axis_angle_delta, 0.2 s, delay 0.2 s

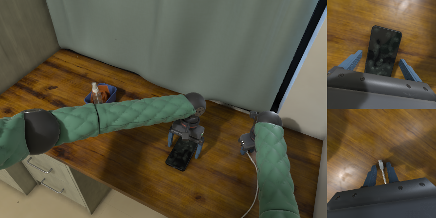R 995 -226 750, 12 12 -99, 71 -71 0, 28. L 880 -2 759, -24 0 -97, 1 100 0, 105. Camera 311 -197 1638, 60 30 -74, 46 -89 1

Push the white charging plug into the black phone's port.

right position: 0.0 0.1 0.0; rotation: -0.05 0.08 -1.00 0.5; gripper: 0.0
left position: 0.0 0.0 -0.8; rotation: 0.51 0.59 0.62 0.1; gripper: 6.5
